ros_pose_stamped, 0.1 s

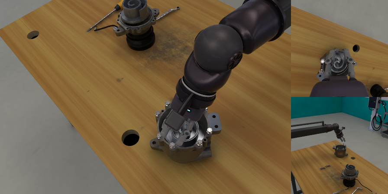R 137 1196 160, 4 50 -86, 92 33 24, 22. Camera -48 1348 628, 51 -30 -81, -65 -75 -13
pose: {position: {x: 0.1372, y: 1.1959, z: 0.1597}, orientation: {x: -0.533, y: -0.804, z: -0.230, w: 0.125}}
gripper: {position: 0.0219}

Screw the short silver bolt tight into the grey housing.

pose: {position: {x: 0.1370, y: 1.1960, z: 0.1865}, orientation: {x: -0.534, y: -0.806, z: -0.225, w: 0.122}}
